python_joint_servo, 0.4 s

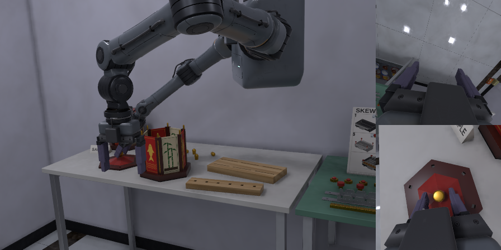R joints 51 49 -86 40 -22 -9 109, 598 -625 53, 49 -28 -82, -50 -87 0, 52. L joints 115 55 -128 112 -69 7 -147, 440 329 297, 0 0 -100, 94 -34 0, 94. Torso joints 564. Base. Camera 282 1315 628, -2 -97 -23, -100 3 -5
right.servo_j([0.895, 0.855, -1.502, 0.701, -0.379, -0.162, 1.907])
right.gripper.move(0.052)
left.servo_j([2.011, 0.965, -2.234, 1.959, -1.209, 0.118, -2.559])
left.gripper.move(0.094)
torso.move(0.564)
base.move(0.000, 0.000, 0.000)

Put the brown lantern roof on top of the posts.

right.servo_j([0.893, 0.854, -1.502, 0.701, -0.376, -0.164, 1.907])
right.gripper.move(0.012)
